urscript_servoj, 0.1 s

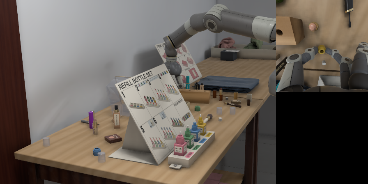R joints 11 73 -32 49 15 75 -65, 746 -305 25, 4 0 -100, 100 9 4, 21, tips 0 -24 175, 30 117 163, 0 20 177, -30 119 162. Torso joints 748. Base. Camera -64 1630 543, 45 -86 -24, -89 -46 -3
servoj([0.1996, 1.2699, -0.5645, 0.8599, 0.2643, 1.3071, -1.1293])
rq_move(220)
set_thumb([0.000, -0.024, 0.175])
set_index([0.030, 0.117, 0.163])
set_middle([0.000, 0.020, 0.177])
set_ring([-0.030, 0.119, 0.162])
set_torso([0.748])
set_base([0.000, 0.000, 0.0000])

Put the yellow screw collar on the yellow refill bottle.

servoj([0.1958, 1.2262, -0.5651, 0.8780, 0.2376, 1.3376, -1.1557])
rq_move(245)
set_thumb([0.000, -0.005, 0.168])
set_index([0.030, 0.111, 0.168])
set_middle([0.000, -0.008, 0.165])
set_ring([-0.030, 0.111, 0.168])
set_base([0.000, 0.000, -0.0002])
